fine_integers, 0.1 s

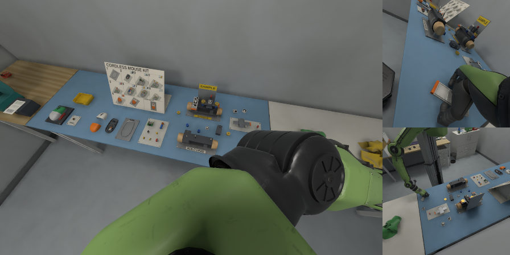R 42 -497 -2, 0 -1 -100, 99 11 0, 30, tips 16 16 107, 16 78 108, 6 44 74, -10 40 66. Base. Camera 104 -36 803, 40 -26 -88, -54 -84 0
4210,-49654,-161,20969,23314,-84,2952,1562,1619,10719,1601,7774,10757,598,4368,7444,-1008,4026,6627,0,0,0

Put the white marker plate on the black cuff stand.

4271,-49596,-577,21115,23067,-60,2946,1554,1617,10712,1586,7757,10767,599,4377,7444,-1059,4022,6596,2,0,-1
